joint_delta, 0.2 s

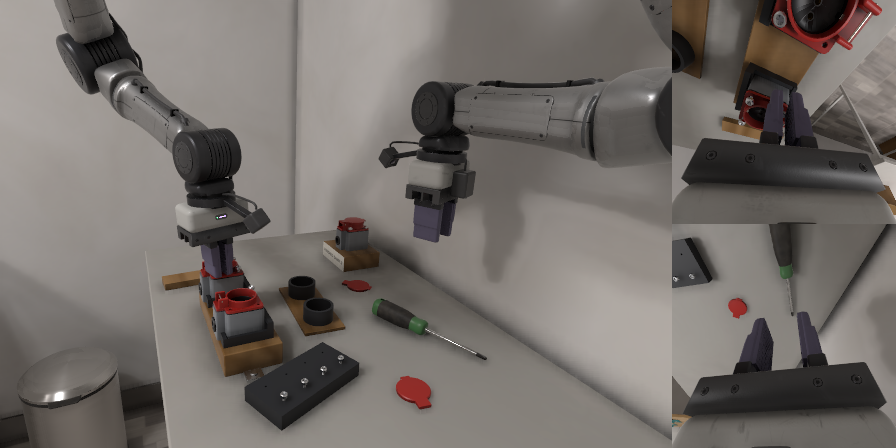R joints -6 39 -39 122 25 -90 -21, 260 -222 184, 0 0 -100, 94 -34 0, 30. L joints 40 27 -120 112 21 -70 -8, 161 90 107, 3 -4 -100, -87 50 -5, 7. Torso joints 629. Base. Camera -353 -271 372, 91 30 -30, 33 -94 4

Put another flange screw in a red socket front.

L500504499502499502499493 B500500500
